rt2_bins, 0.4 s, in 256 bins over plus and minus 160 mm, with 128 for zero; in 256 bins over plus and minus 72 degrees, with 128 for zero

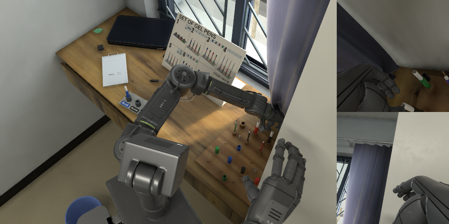R 237 -123 1639, 53 74 -42, 65 -3 76, 81, tips 13 -10 103, 18 89 104, 3 90 105, -11 90 102, -24 88 86. L 636 156 1029, 0 0 -100, -94 34 0, 19, tips 12 -23 105, 20 -55 106, 5 -55 105, -8 -33 55, -18 -33 50. Base. Camera 5 -276 2165, 22 53 -82, 87 -49 -8

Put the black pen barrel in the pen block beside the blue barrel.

0 128 128 128 128 128 128 0 128 128 128 128 128 128 128 128 128 128 128 128 128 128 128 128 128 128 128 128 128 192 128 128 128 128 128 128 128 128 128 128 128 128 128 128 128 128 128 128
